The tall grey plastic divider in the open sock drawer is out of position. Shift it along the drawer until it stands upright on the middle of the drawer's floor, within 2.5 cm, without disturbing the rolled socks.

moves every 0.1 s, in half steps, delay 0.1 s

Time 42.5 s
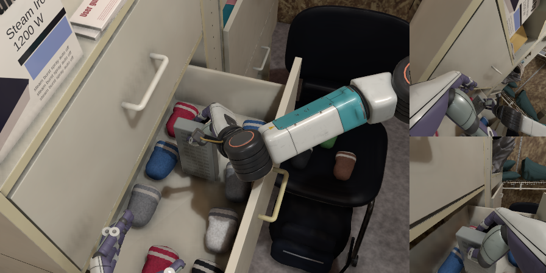C556 R484699391435573522524492597025t516523622i521564623m504562623r487559619l472560608e587654376 L472660313568517571572505430093t515510622i521397619m504395623r487394619l472399598e464716208

R500488500
R501492499
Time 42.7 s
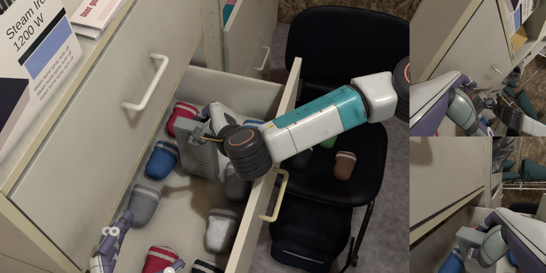C556 R484698392435573522524492597025t516522622i521563623m504562623r488559619l472559608e587653376 L472660313568517571572505430093t515510622i521397619m504395623r487394619l472399598e464716208

R505494497500500500500
R501496499 L501498499
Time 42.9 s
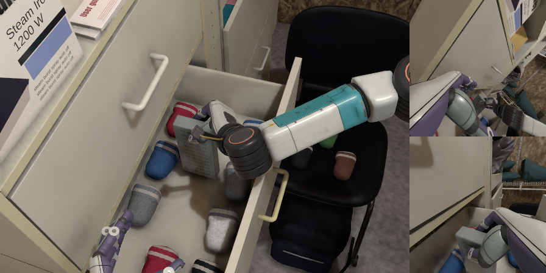C556 R485697392435573523524492597025t516522622i521563623m504562623r488559619l472559608e588653375 L472660313568517571571505430093t515510622i521397619m504395623r487394619l472399598e464716208

hold
R496500499
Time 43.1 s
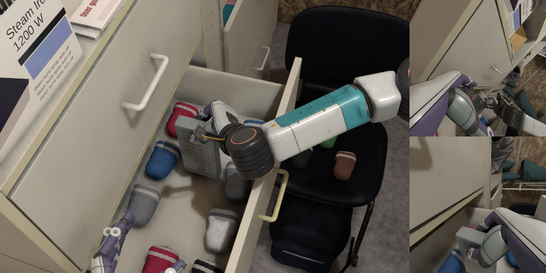C556 R485696391435573523524492597025t516522622i521563623m504562623r488559619l472559608e588653375 L472660313568517571572505430093t515510622i521397619m504395623r487394619l472399598e464716208

R495498490
R492498482
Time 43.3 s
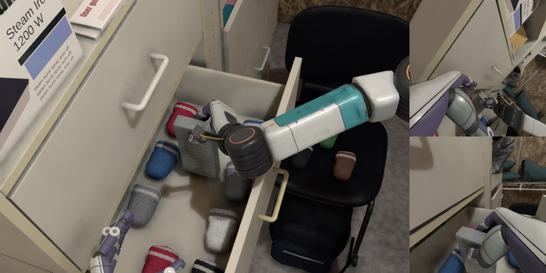C556 R485697392435573522524492597025t516522622i521563623m504562623r488559619l472559608e588653375 L472660313568517571572505430093t515510622i521397619m504395623r487394619l472399598e464716208

R487498470t500519494i500491498m500496499r500498499
R482498457e470494495
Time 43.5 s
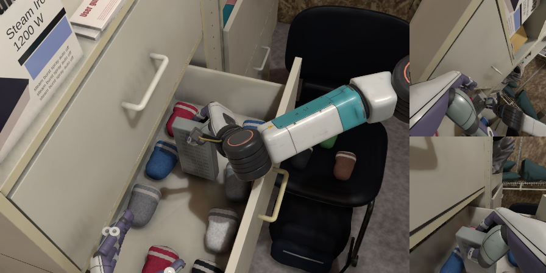C556 R483696390435573522524492597025t516522622i521563623m504562623r488559619l472559608e586653375 L472660313568517571572505430093t515510622i521397619m504395623r487394619l472399598e464716208

R481498452
R481500452
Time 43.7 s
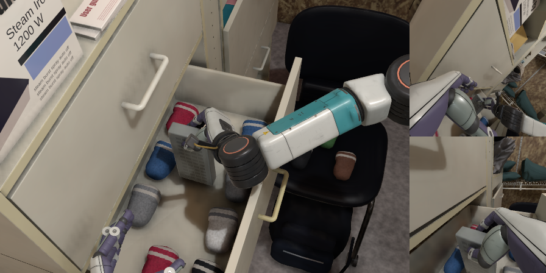C556 R481696385435573522524492597025t515523622i521563623m504562623r488560619l472559608e583653375 L472660313568517571572505430093t515510622i521397619m504395623r487394619l472399598e463716208

R486504458
R489506467
